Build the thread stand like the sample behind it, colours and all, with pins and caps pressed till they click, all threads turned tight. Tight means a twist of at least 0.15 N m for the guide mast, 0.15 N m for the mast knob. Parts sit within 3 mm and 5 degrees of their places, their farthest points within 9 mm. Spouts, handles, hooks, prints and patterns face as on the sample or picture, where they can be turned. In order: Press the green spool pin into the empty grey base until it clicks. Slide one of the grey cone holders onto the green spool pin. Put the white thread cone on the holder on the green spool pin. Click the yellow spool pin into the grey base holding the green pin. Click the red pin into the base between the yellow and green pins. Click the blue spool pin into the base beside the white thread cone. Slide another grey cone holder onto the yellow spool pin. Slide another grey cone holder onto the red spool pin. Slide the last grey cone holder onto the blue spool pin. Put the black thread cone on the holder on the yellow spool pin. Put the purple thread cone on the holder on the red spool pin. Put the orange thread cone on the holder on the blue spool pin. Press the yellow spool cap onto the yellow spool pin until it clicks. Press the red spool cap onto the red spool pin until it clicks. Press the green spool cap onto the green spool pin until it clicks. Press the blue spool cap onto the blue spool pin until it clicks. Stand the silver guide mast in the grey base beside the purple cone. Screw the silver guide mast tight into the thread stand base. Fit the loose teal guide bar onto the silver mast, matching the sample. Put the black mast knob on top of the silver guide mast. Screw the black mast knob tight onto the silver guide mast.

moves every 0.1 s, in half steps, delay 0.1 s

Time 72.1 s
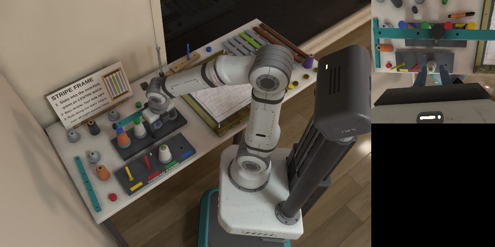C555 R470742427487598513575501567032e553640388

R539468595497504497500
R534474598497502497500
R531480601499502496500
R527490605499502496500
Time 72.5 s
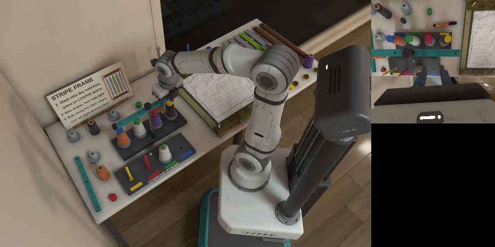C555 R478735448489599511576501565032e551640390

R525496605499502496500
R522502606499504496500
R518508607499504496500
R514516608497502497500
